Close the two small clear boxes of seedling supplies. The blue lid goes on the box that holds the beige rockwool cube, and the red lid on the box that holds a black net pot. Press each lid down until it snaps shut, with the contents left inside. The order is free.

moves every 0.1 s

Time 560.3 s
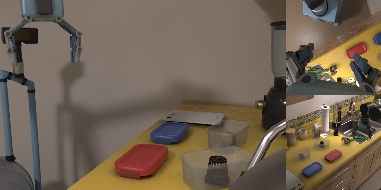C510 R447513420500600500591500541120

R499499501
R505503503500502500500
R514509504500505500500
R524515506500509500500
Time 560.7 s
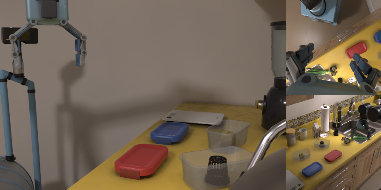C510 R451516421500600500593500536120

R531520508500513500500
R538525509500515500500
R543529509500516500500
R545530509500518499500
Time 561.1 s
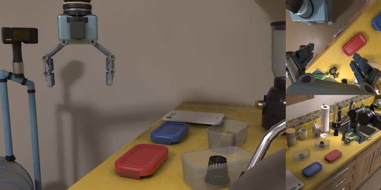C510 R468528424499600499599501513120

R545530510500518499500
R546530510501518499500
R546530510501518499500
R544532509500518499500
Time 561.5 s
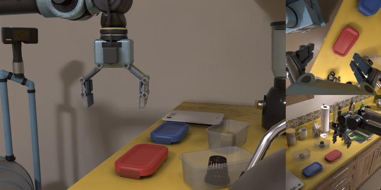C510 R488541428500600500599500486120

R541535509500517499500
R533536507501515499500
R522534505501513499500
R513527503500508500500
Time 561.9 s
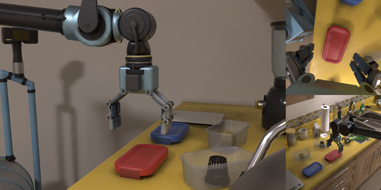C510 R500555430500600500594500466120

R506519502500503500500
R502512502
R500507502
R500503501
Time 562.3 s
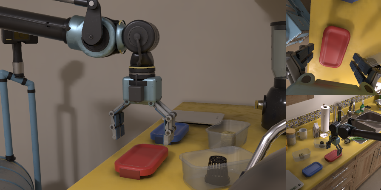C510 R501562431500600500593500464120

hold
R500499501
hold
hold
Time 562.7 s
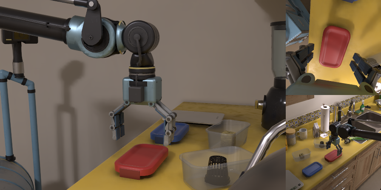C510 R502562431500600500593500464120

hold
hold
R499498502
hold
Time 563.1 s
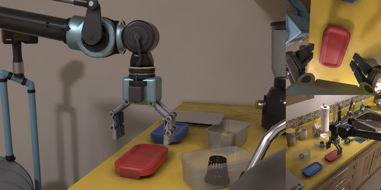C510 R501562431500600500593500464120

hold
R500501501
R500509501
R500517501
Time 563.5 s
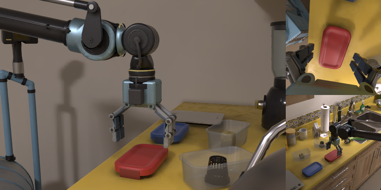C510 R502565431500600500593500464120

R499521501
R499521501499500500500
R500516501
R500511501
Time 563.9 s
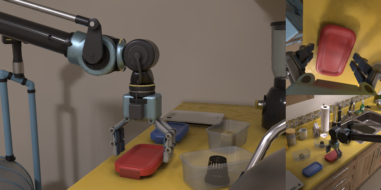C510 R502573431500600499593500464120

R499505501
hold
hold
hold
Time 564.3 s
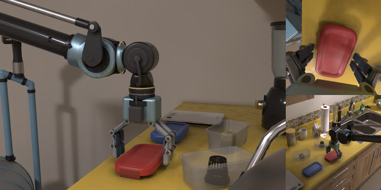C510 R501574431500600499593500464120

R500499501500500500460
R500499501500500500460
R500499501500500500460
R500499502500500500460
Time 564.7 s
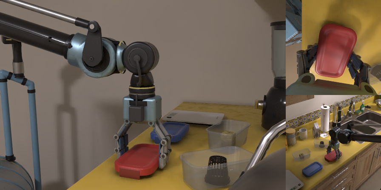C510 R501574431500600500593500464097

R499500502500500500490
R499499501500500500490
R500498501500500500490
R500490501
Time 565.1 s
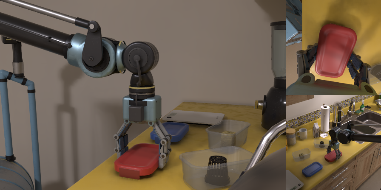C510 R502573431500600500593500464097

R500480501500501500500
R500470501500505499500
R501465500501511498500
R506464497501515497500
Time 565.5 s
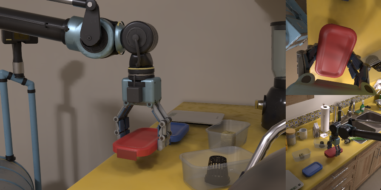C510 R502561430502600501589499454096

R513466493501516496500
R521473489501517496500
R528481485501517496500
R532490482500517496500
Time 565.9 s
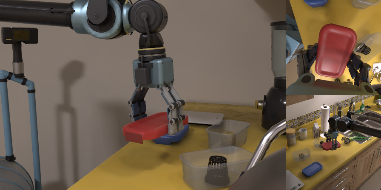C510 R510551426506600501576496436096

R533495481500517496500
R533498481500518496500
R533499480500518496500
R533499481499517496500
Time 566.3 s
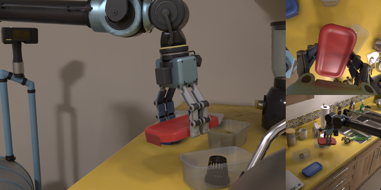C510 R526550416512599499554492416096

R532500482499516496500
R529501484499515497500
R525502485499513497500
R519504489499508498500
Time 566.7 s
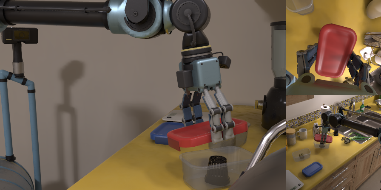C510 R537551409515599495536490407096

R513504493499503498500
R507503497499501499500
R502503500
R500501501
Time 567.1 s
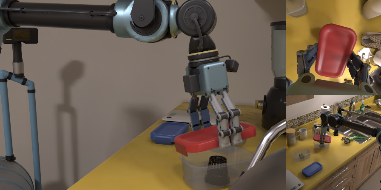C510 R541553407516599494533489406096

hold
R500499501
hold
R500500501
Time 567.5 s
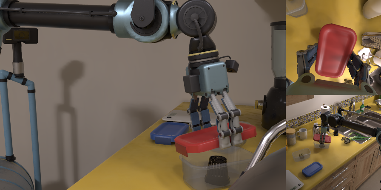C510 R541553407516599494533489406096

R499504501
R499508501499500500500
R499510501
R499509501
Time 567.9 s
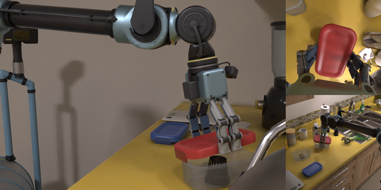C510 R541557407516598493533488407096

R500508501
R500506501
R502503500
R504501499
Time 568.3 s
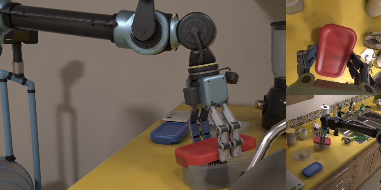C510 R541559406516598493533488407096

R505500499
R504500499499500501500
R504501500499500503500
R505502500499500504500
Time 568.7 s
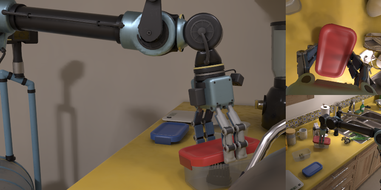C510 R543560406513599492534488407096

R504502500499500505500
R503502500500500505500
R504503500501500505500
R503503499502500505500
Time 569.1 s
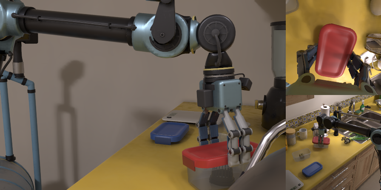C510 R545562405506600493535491407096

R502502499503500505500
R502502500503500504500
R501503500503500503500
R501503500503500502500
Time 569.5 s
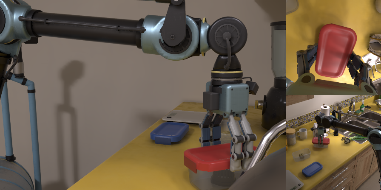C510 R546563404500600498535498406096

hold
R500499500501500500500
hold
hold
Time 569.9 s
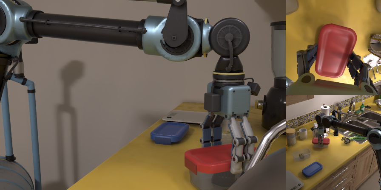C510 R546564404500600500535500406096

hold
R499502502
R499505501
R500506501
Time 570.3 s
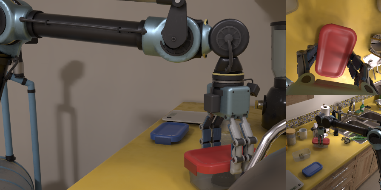C510 R546564404500600499535499406097

R500507501
R500508501
R500509501
hold
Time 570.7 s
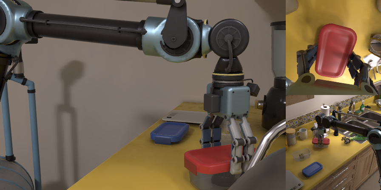C510 R546564404500600499535499406097

hold
R500505501
R500500501
R500497501
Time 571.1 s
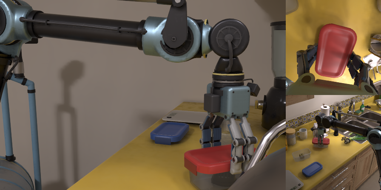C510 R546564404500600499535499406097

R500494501
R499494501
hold
R500498501
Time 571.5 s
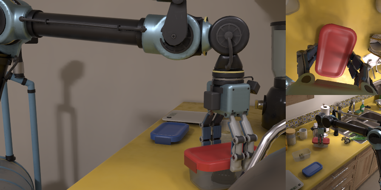C510 R546563404500600499535500406096

hold
hold
hold
R499501501
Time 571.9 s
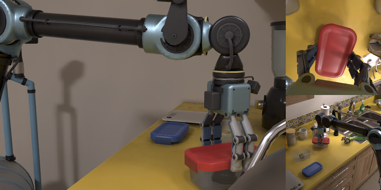C510 R546563404500600499535500406096

R499503501
R500503501
R500502501
hold
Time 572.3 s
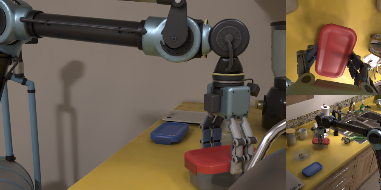C510 R546564404500600499535499406097

hold
R500501501500500500523
hold
hold
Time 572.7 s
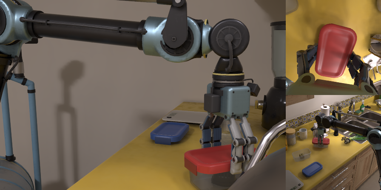C510 R546564404500600499535499406097

hold
hold
hold
R499499501
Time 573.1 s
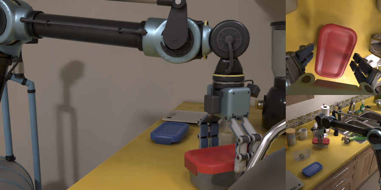C510 R546565404500600499535499406120

hold
R499493502
R499484504
R497476513500499500500
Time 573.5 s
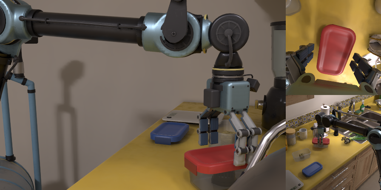C510 R546560405500600499535499406120

R494473525500498500500
R490478538500494500500
R487487548500488500500
R486494553500484500500
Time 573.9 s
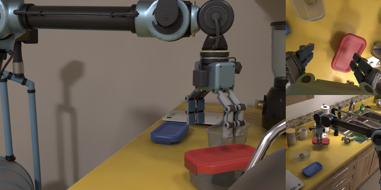C510 R541553422500600499547499412120

R486497555500483500500
R486499556501483500500
R485499556501483500500
R485499556501483500500
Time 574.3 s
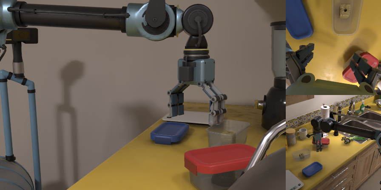C510 R535552446500600499568499426120

R486499556501483500500
R486500556501483501500
R486500556501483501500
R485501556501483500500
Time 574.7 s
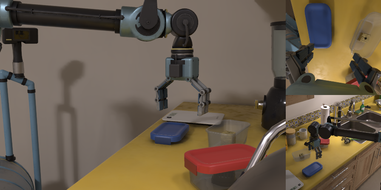C510 R529552469500600499584499446120

R486505555501483500500
R488511548501486501500
R491518536501490501500
R494521523501494500500
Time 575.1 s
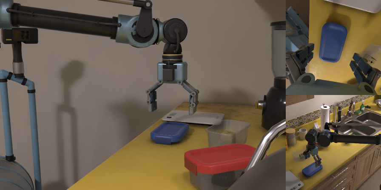C510 R525558487500600499593499463120

R497519512501497500500
R499513505
R500508502
R500503502
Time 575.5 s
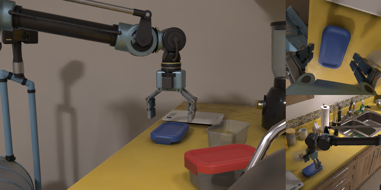C510 R524564489500600500593500464120

hold
hold
hold
R499509501
R498518501
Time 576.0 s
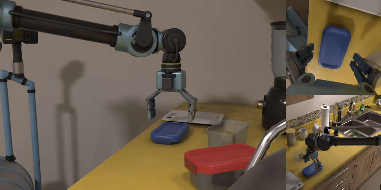C510 R524564489500600500593500464120

R499521501
R499518501
R500514501
R499510501
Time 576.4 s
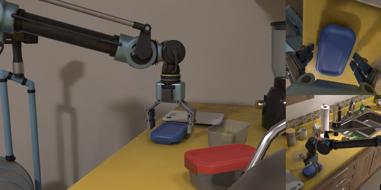C510 R524574489500600500593500464120

R500505501
hold
hold
hold
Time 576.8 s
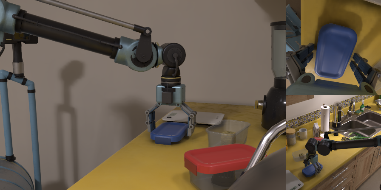C510 R524575489500600500593500464120

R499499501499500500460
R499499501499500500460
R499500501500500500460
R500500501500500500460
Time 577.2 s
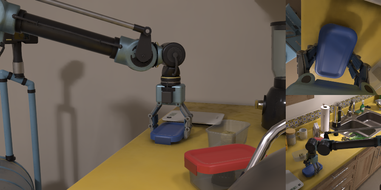C510 R524575489500600499593500464097

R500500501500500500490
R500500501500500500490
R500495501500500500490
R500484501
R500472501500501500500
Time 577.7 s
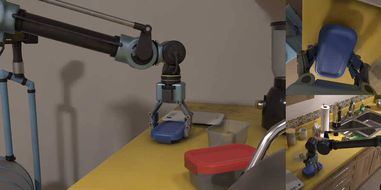C510 R524572489500600500593500464096

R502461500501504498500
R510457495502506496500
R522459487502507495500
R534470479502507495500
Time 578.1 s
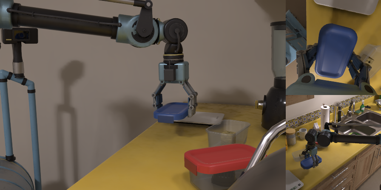C510 R529555486504600502590497457098

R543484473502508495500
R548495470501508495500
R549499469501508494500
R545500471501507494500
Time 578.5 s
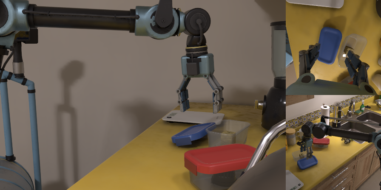C510 R548551474511599504584493447086

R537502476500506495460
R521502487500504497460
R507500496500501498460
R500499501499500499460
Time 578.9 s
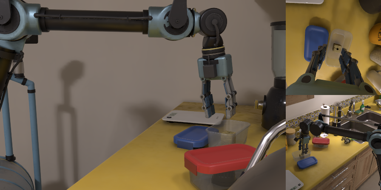C510 R558552467515599504581490442043

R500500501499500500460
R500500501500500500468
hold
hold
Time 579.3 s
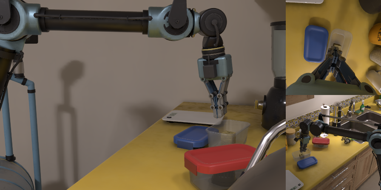C510 R558552467515599504581490442000

R492500506499500502500
R483501512499499504500
R475502517498498506500
R472506518498498507500
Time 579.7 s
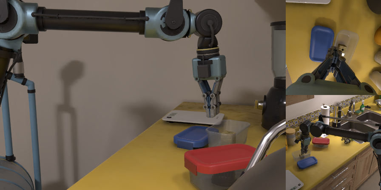C510 R552552471510599502582493444000

R474515517498499508500
R481524514498499508500
R489527508499499505500
R496525504
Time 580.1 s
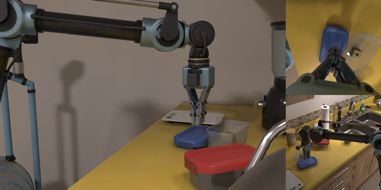C510 R543561476501600500584499445000

R499519501500500501500
R500514501
R500509501
R499505501
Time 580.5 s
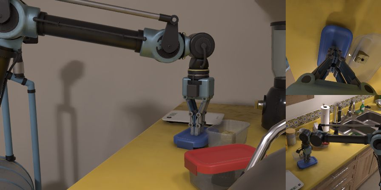C510 R543568476500600500584500445000

R497502503
R494502504
R490502507
R487502509
